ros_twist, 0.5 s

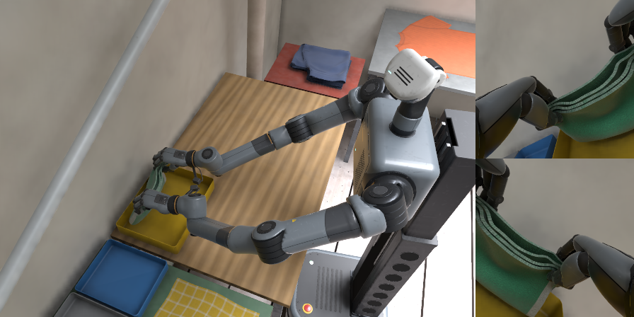R 819 -41 132, 63 0 -78, 78 0 63, 6, tips 17 36 124, 25 59 126, 6 59 125, -13 53 121. L 817 138 139, 64 1 -77, -77 -1 -64, 6, tips 17 -35 124, 24 -58 126, 6 -57 126, -13 -49 121. Base. Camera 335 795 1234, 14 -65 -75, -98 -20 0

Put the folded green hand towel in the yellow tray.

right_twist: {linear: {x: -0.032, y: 0.003, z: -0.022}, angular: {x: 0.00, y: 0.00, z: -0.06}}
right_gripper: {position: 0.000}
right_thumb: {thumb_x: 0.000, thumb_y: 0.000, thumb_z: 0.000}
right_index: {index_x: 0.000, index_y: 0.000, index_z: 0.000}
right_middle: {middle_x: 0.000, middle_y: 0.000, middle_z: 0.000}
right_ring: {ring_x: 0.000, ring_y: 0.000, ring_z: 0.000}
left_twist: {linear: {x: -0.021, y: 0.005, z: -0.021}, angular: {x: 0.00, y: 0.00, z: -0.07}}
left_gripper: {position: 0.000}
left_thumb: {thumb_x: 0.000, thumb_y: 0.000, thumb_z: 0.000}
left_index: {index_x: 0.000, index_y: 0.000, index_z: 0.000}
left_middle: {middle_x: 0.000, middle_y: 0.000, middle_z: 0.000}
left_ring: {ring_x: 0.000, ring_y: 0.000, ring_z: 0.000}
cmd_vel: {linear: {x: 0.000, y: 0.000}, angular: {z: 0.000}}
